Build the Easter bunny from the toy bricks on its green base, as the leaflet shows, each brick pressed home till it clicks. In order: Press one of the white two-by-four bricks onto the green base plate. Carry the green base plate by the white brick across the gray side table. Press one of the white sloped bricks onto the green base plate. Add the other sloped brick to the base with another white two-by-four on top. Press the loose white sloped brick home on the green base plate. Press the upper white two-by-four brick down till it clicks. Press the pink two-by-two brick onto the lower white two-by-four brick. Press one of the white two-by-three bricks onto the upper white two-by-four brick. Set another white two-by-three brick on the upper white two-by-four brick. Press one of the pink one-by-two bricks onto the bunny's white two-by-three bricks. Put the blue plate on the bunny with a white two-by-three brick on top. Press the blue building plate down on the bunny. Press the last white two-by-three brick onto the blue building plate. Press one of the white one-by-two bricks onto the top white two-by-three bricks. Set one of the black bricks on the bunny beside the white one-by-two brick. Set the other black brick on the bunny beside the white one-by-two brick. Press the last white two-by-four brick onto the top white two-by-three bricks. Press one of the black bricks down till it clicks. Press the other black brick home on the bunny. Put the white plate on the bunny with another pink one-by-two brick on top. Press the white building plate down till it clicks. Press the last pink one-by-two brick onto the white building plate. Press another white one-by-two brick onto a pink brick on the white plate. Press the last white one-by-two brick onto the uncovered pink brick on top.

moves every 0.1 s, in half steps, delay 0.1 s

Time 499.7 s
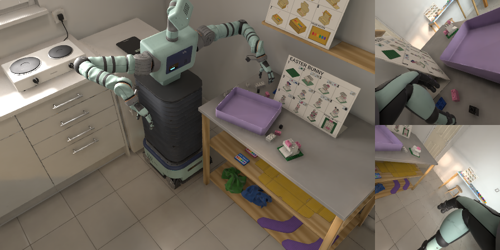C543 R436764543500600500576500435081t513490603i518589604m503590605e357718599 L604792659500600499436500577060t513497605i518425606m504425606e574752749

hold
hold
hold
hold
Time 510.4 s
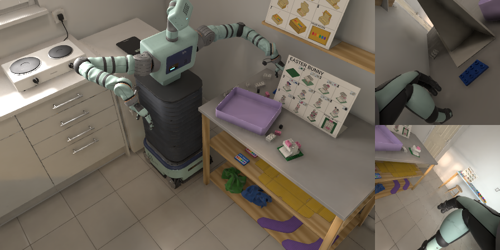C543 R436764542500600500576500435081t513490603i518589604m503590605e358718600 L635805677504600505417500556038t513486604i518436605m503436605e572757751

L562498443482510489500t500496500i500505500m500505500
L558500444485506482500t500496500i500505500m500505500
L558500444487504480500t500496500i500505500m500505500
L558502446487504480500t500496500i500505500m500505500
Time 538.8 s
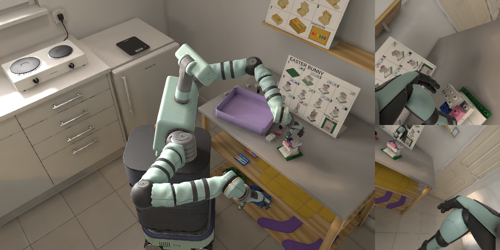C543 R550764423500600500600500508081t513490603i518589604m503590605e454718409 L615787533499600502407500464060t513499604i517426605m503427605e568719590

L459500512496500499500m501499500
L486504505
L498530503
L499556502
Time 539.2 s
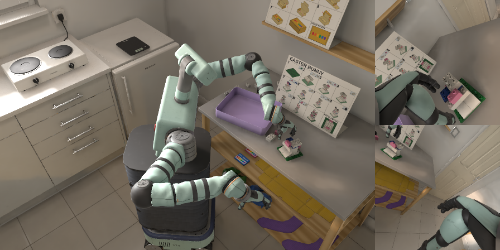C543 R550764423500600500600500508081t513490603i518589604m503590605e454718409 L608788535500600500407500464057t513496604i518426606m504427605e567716595

L499554502
L498538503
L496526502
L498528503i500499500
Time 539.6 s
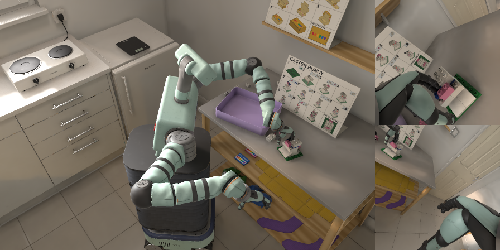C543 R550764423500600500600500508081t513490603i518589604m503590605e454718409 L608797535501600500407501464056t513496604i518427605m504427604e569722593

hold
Lm499500502
L500514503
L499500504
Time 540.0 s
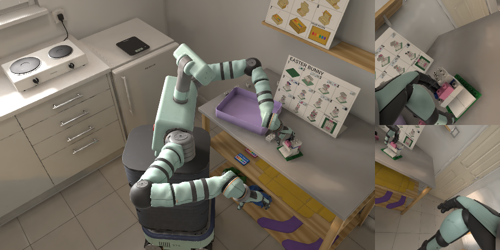C543 R550764423500600500600500508081t513490603i518589604m503590605e455718409 L608797535503600501407503464056t513495604i517427605m503427604e569723593

L499484504m500499502
L498470503
L496472502i500499500
Lm500500499
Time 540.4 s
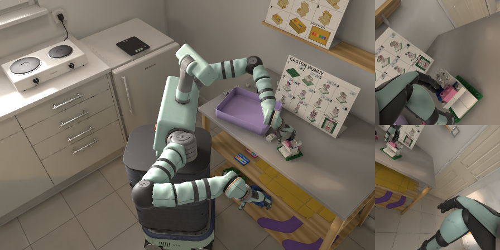C543 R551765423500600500600500508081t513490603i518589604m503590605e455718409 L609794535500600500407500464057t513495604i518427605m503426606e569721594

hold
L499496502
hold
hold
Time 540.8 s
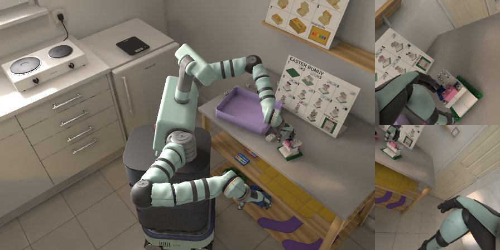C543 R550764423500600500600500508081t513490603i518589604m503590605e454718409 L608793535500600500407500464057t513495604i518426605m503426605e568720594

hold
L499498502
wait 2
L499486502t500502500i500498500m500498500
L498472503500504500500
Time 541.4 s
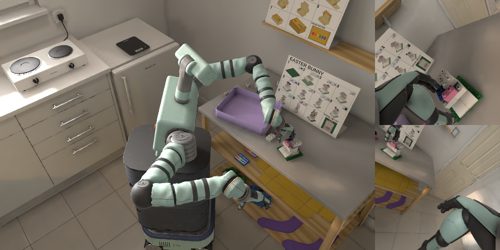C543 R550764423500600500600500508081t513490603i518589604m503590605e454718409 L608793535500600500407500464057t513495604i518426605m503426605e568720594

L496466505500516500500
L496466505500532500500
L495478506500550500500
L494494508500564500500
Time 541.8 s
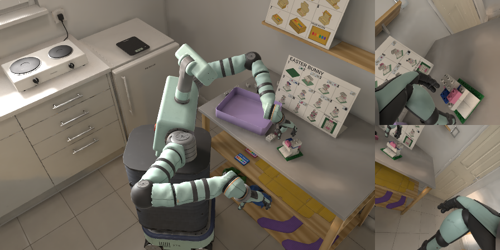C543 R550764423500600500600500508081t513490603i518589604m503590605e454718409 L608787536500600500403500476060t513497604i518424605m503424605e567717599

L496500509498570499500
L496502509498572499500e487528565
L496504509499572502500e487522552
L496502509499572502500
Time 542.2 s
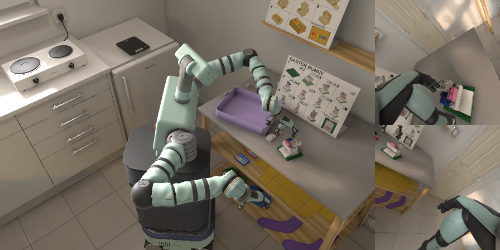C543 R550764423500600500600500508081t513490603i518589604m503590605e454718409 L607786537500600500404500528060t513497604i518424605m503424605e566722614

L494502508499572502500
L495504511499572502500
L496502509497572500500
L496502509497572500500
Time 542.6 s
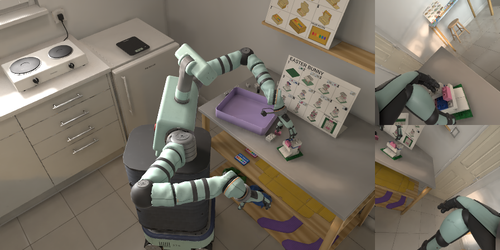C543 R550764423500600500600500508081t513490603i518589604m503590605e454718409 L607787539500600501433499575060t513497604i518424605m503424605e563727622

L496502509500572500500
L494502508500572500500
L492506511499572502500
L490508517499572502500
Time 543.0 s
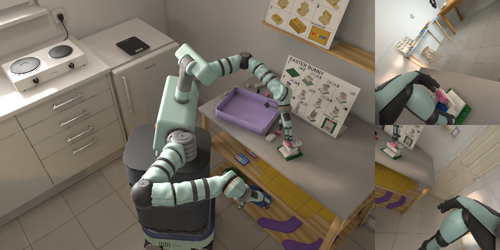C543 R550764423500600500600500508081t513490603i518589604m503590605e454718409 L606788540500600501483499599061t513497604i518424605m503424605e563735623

L485516531500572500500
L477526545500572500500
L472532556500572500500
L472534559500568500500
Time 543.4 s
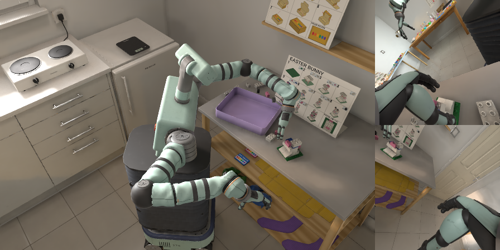C543 R550764423500600500600500508081t513490603i518589604m503590605e454718409 L603792547500600500538500593061t513497604i518424605m503424605e565744620

L475538548502556501500
L481540536503542500500e504514488
L489532522503524500500
L493520510503510500500
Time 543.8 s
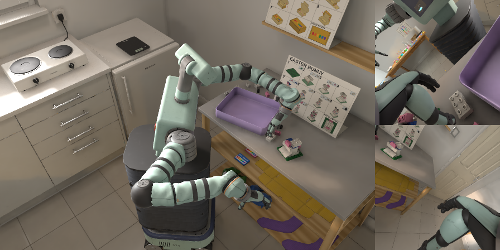C543 R550764423500600500600500508081t513490603i518589604m503590605e454718409 L598801557500600499573501568061t513497604i518424605m503424605e564749620

L495510504
hold
L499498502
hold
hold
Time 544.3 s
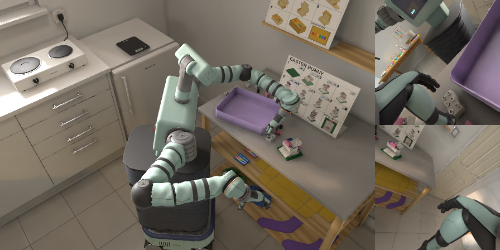C543 R550764423500600500600500508081t513490603i518589604m503590605e454718409 L598804558500600500576500565061t513497604i518424605m503424605e564750619

L500502500
L501510498
L500522500
L500528500
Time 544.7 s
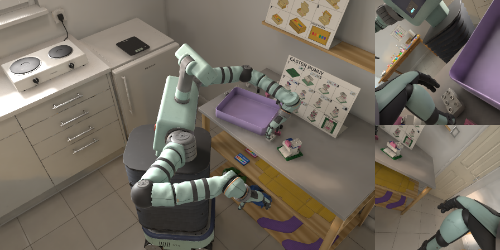C543 R550764423500600500600500508081t513490603i518589604m503590605e454718409 L598806558500600500576500565061t513497604i518424605m503424605e564751618

L500524500
L499516502
L498508503
hold
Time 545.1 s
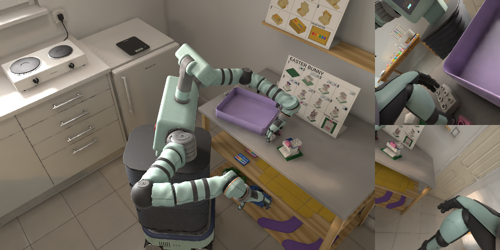C543 R550764423500600500600500508081t513490603i518589604m503590605e454718409 L599812558500600500576500565061t513497604i518424605m503424605e564754617

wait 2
Lt500494500i500505500m500505500
hold
Lt500494500i500505500m500505500
L497496500500498500500t500495500i500505500m500505500
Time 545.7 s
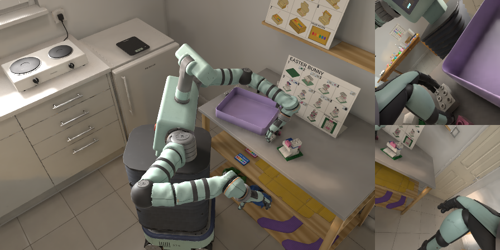C543 R550764423500600500600500508081t513490603i518589604m503590605e454718409 L599812558500600500576500565053t513493604i518428605m503428605e564754617

Lt500495500i500505500m500505500
Lt500495500i500505500m500505500
L499498502t500499500i500501500m500501500
Lt500495500i500502500
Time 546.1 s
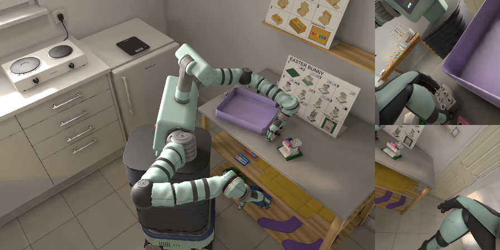C543 R550764423500600500600500508081t513490603i518589604m503590605e454718409 L598812558500600500576500565045t513490604i518433605m503433605e564754617

Lt500490499i500505499m500502499
Lt500488499i500506499m500503499
hold
Lt501489499i500508500m500505500
hold
Lm500505499
L496498502
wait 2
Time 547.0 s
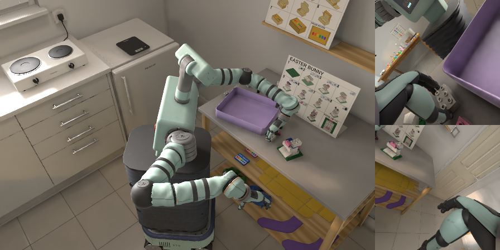C543 R550764423500600500600500508081t513490603i518589604m503590605e454718409 L598812558500600500576500565043t513489605i518433606m503433605e564754617

L499484502
L501468498500498500500
L509448491500486500500
L519432484500470500500
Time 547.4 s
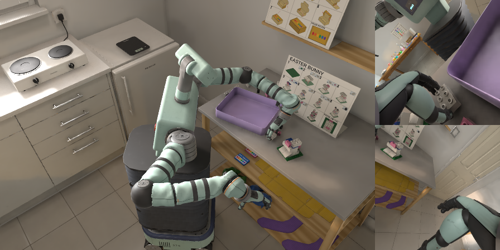C543 R550764423500600500600500508081t513490603i518589604m503590605e454718409 L599807557500600500574500567043t513489605i518433606m503433605e564753617

L533424475500452500500
L543422467498438499500e504456501
L545426466498432499500e503454502
L539434469498430499500
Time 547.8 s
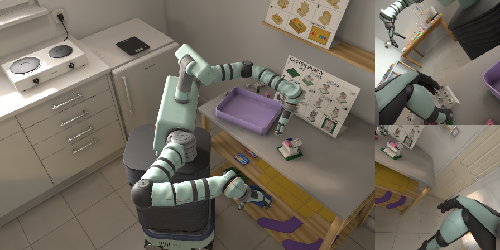C543 R550764423500600500600500508081t513490603i518589604m503590605e454718409 L607791550500600501542499591043t513489605i518433606m503433605e565744618

L529454477498430499500
L519472487498430499500
L510486493498428499500
L505496496498428499500e488460521
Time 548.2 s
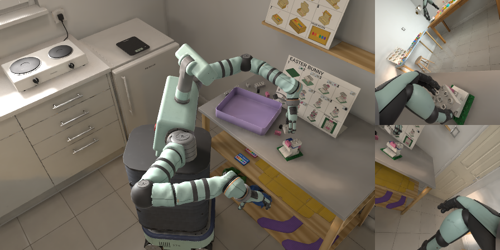C543 R550764423500600500600500508081t513490603i518589604m503590605e454718409 L613783545500600501489499599043t513489605i518433606m503433605e564736621

L502500497498430499500
L502500497498430499500
L504500498498430499500
L502500497498430499500
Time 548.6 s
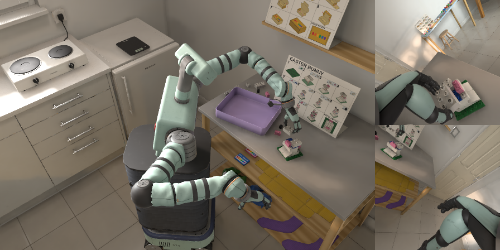C543 R550764423500600500600500508081t513490603i518589604m503590605e454718409 L615783544500600500438500579043t513489605i518433606m503433605e562726624

L502500497500430500500
L502500497500430500500
L504500498501430498500
L504500498501428498500
